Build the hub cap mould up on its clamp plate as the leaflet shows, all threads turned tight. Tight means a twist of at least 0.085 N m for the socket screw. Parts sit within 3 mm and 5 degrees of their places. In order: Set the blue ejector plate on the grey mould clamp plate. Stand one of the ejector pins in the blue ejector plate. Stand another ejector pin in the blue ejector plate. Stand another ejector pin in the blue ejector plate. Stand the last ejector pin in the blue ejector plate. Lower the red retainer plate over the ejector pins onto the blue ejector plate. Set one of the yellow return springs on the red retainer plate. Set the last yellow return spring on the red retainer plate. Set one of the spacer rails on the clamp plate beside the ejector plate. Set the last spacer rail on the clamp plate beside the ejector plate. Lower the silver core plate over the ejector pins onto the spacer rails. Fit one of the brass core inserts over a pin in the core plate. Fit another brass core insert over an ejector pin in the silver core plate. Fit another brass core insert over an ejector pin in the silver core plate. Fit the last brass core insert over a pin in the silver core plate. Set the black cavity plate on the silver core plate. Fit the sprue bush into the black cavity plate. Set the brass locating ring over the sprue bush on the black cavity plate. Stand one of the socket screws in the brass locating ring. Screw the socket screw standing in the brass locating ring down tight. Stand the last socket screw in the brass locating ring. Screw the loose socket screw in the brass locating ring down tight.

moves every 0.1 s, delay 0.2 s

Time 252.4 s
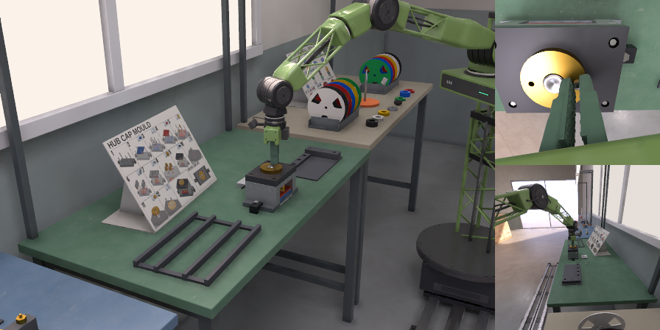C521 R515666676500600500531500595008e601549731

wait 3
R500498500
hold
hold
R500498500500517500500
R500498500500534500500
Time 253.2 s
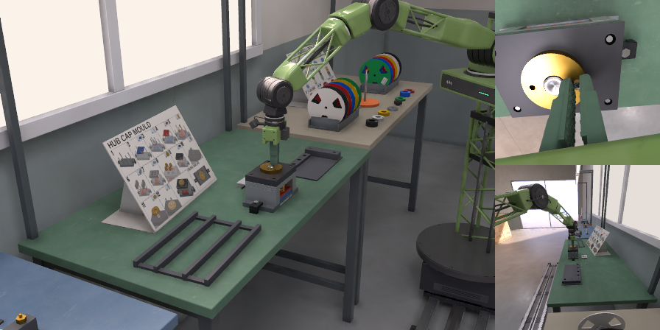C521 R515666676500600500535500594008e601549731

R500498500499534500500
R500498500499518500500
R500498500500505500500
hold
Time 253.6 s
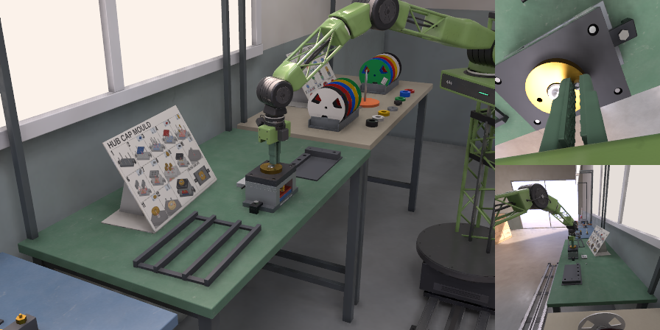C521 R515666676500600500569500573008e601548731

hold
R500498500500517500500
R500498500500534500500
R500498500500534500500
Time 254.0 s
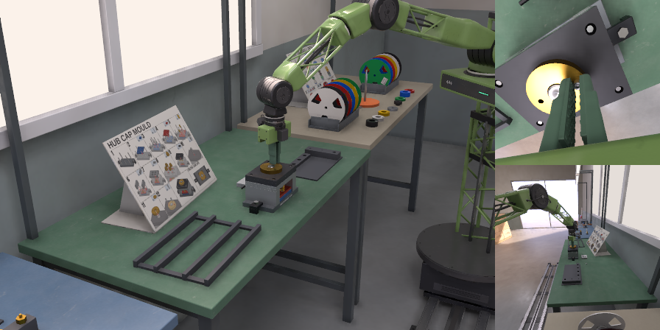C521 R515666676500600500572500570008e601548731

R500498500500518500500
hold
hold
R500498500500517500500
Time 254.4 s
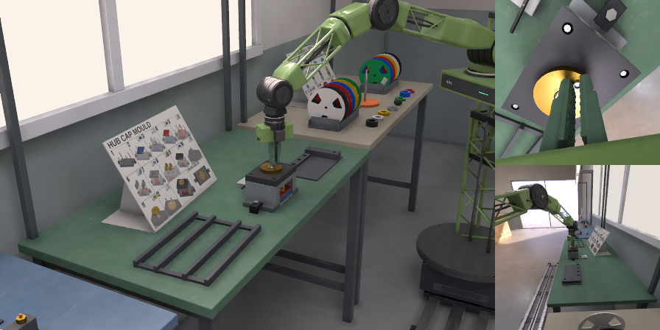C521 R515666676500600500592500539008e601549731

R500498500500534500500
R500498500500534500500
R500499500500519500500
hold
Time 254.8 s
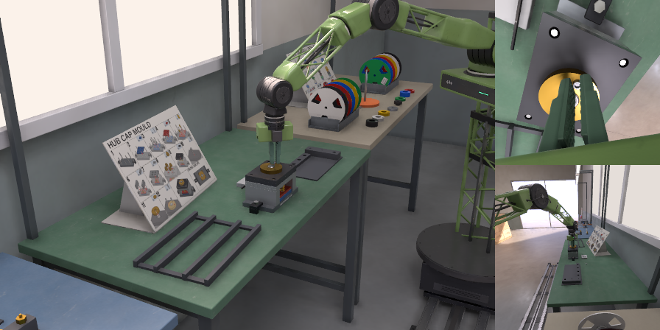C521 R515666676500600500600500508009e601548731

R500499500
hold
R500499500500506500500
R500499500500522500500
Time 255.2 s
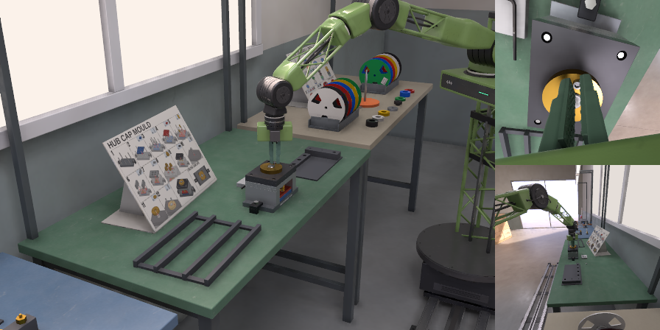C521 R515666676500600500600500498009e601548731

R500499500500535500500
R500499500500539500500
R500499500500540500500
R500499500500537500500
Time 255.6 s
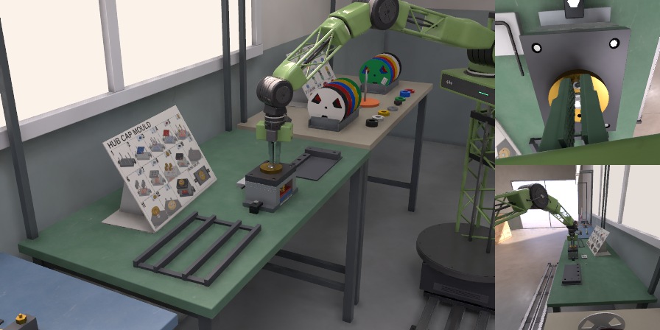C521 R515666676500600500593500462009e601548731

R500499500500522500500
hold
hold
R500500500500500500510
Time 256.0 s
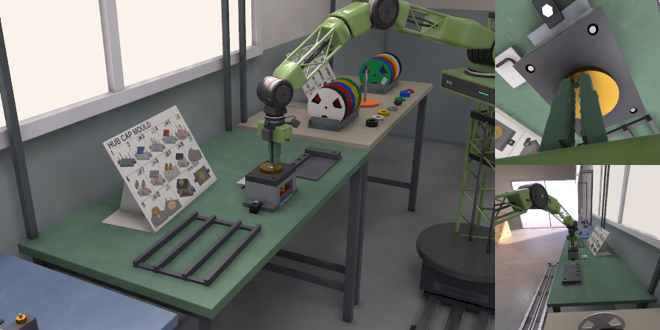C521 R515666676500600500569500428008e601548731

R500500500500500500507
hold
hold
hold
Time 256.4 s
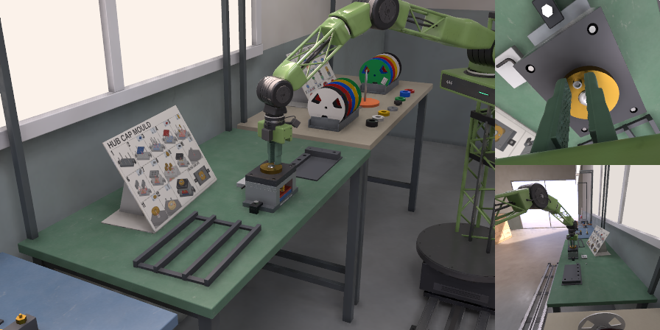C521 R515666676500600499569500428016e601548731

R500495502500495501500
R499487504499487502511
R499486508499478504500
R497492511499470505500
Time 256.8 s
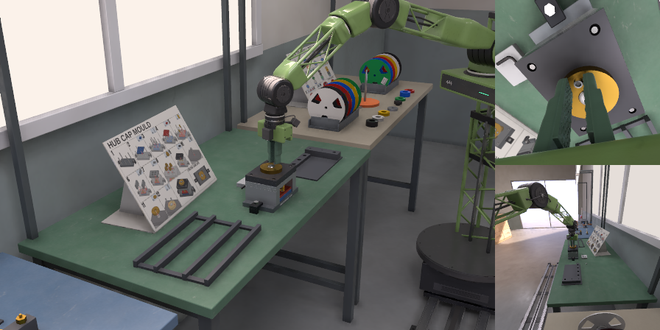C521 R515665676499600499573500432015e601547731

R497498513499465506500
R497500514499464507500
R498499514500464507500
R497501513501464507500
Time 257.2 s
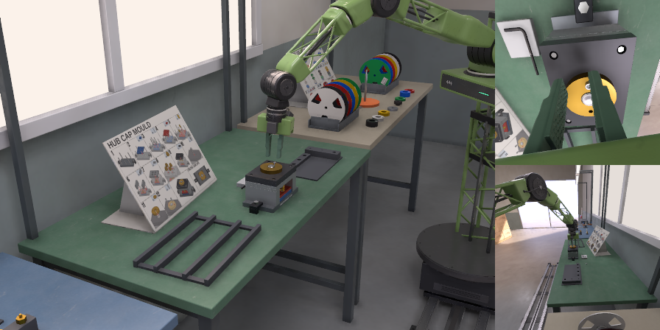C521 R514662681492600496596506471026e602539735

R496502514502464508500
R497501515502464509500
R498501514503465509500
R497501513504465509500
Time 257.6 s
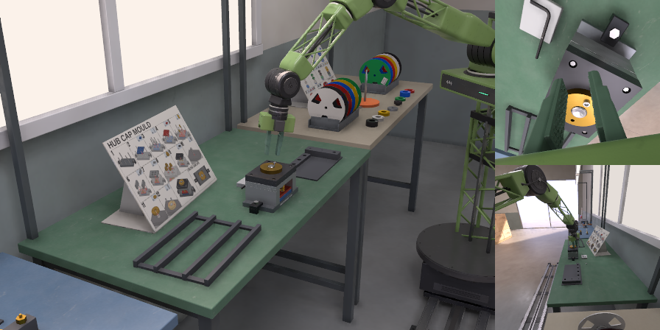C521 R513662687484598491595518525026e603532739

R497502513505465510500
R497502514506465511500
R497502514507465511500
R497502514507466511500
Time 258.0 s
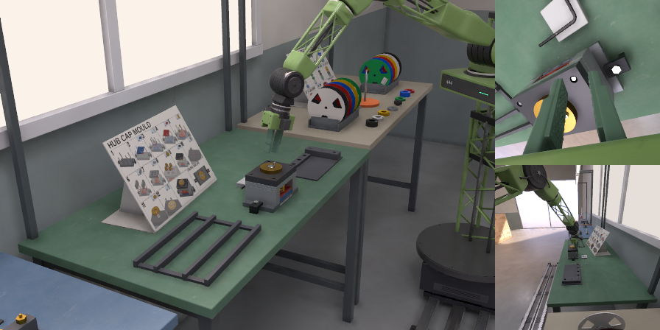C521 R512663693476596487566526570026e603526744

R497502514508466511500
R497502514509467512500
R496503514507472516500
R494503515502479520500
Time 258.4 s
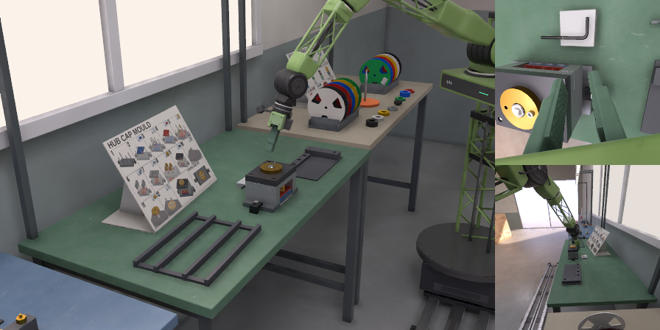C521 R510664699469593483524525594026e602523748

R493502515501482522500
R494501515503481523500
R496501513507478520500
R497502511513474516500
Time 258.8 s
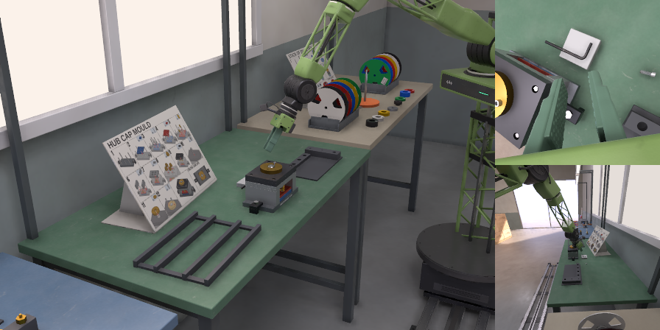C521 R508665706448581474479518596026e602520752

R498502510517472514500
R499503510518472514500
R500503507514478510500
R499502503507489505500
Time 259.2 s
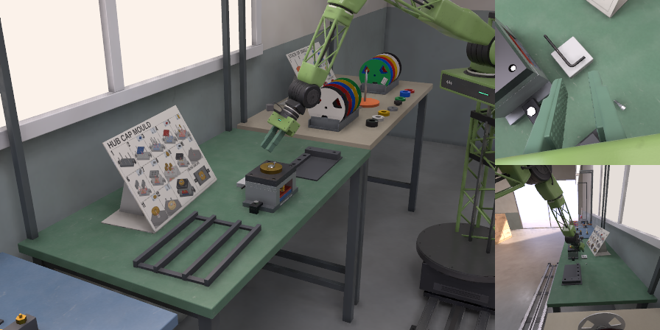C521 R507666710441574467442490581026e600520756

hold
hold
hold
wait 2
R500501500
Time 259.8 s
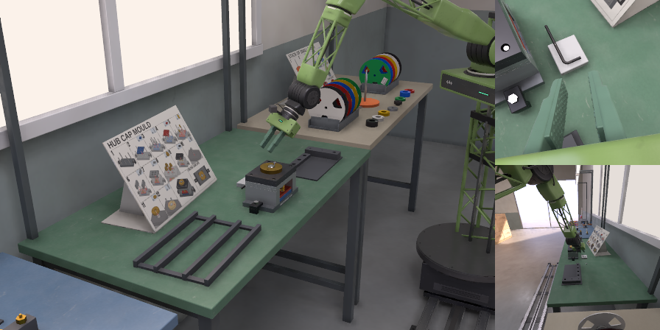C521 R507666712441573465432478570026e598521758

hold
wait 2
R500501504508488506500
R499503508515476512500
R499504510517471514500
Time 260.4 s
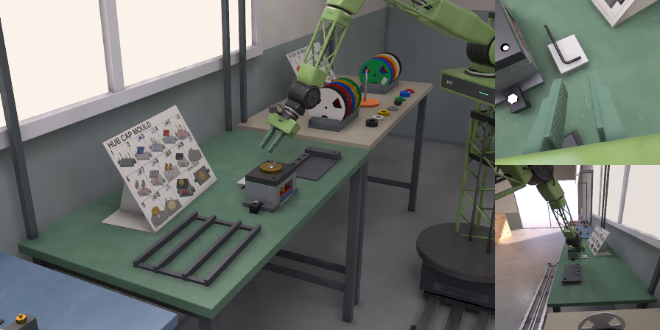C521 R507667712441573465432478570026e598521758

R500504510518471515500
R500504509517471515500
R499504509517472515500
R499505509516472516500
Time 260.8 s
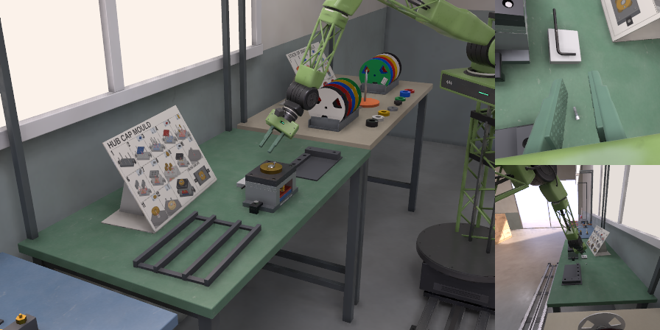C521 R506668716441570460419450531026e596522762

R500504508516471517500
R500505509516472517500
R500505509515472518500
R501505508514472518500
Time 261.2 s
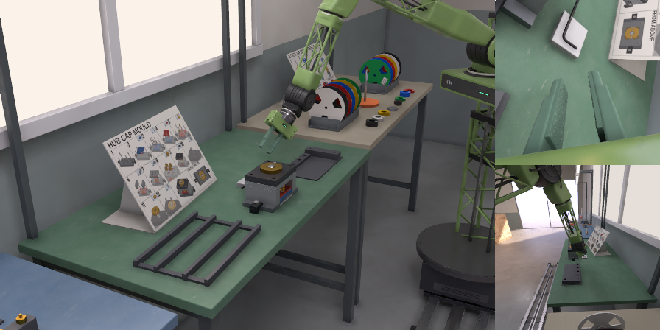C521 R506670719444568452431430482026e592525768

R500506508514472518500
R500506508514472519500
R501507508513472520500
R500506508512472520500
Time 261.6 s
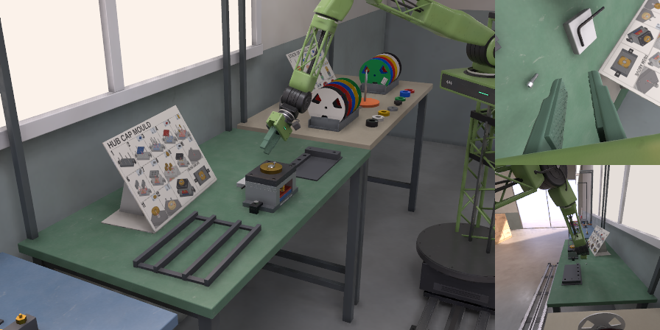C521 R506672723448564444468424443026e589528774

R501506507512472521500
R502508506511473521500
R501509506511473522500
R500509506510473522500
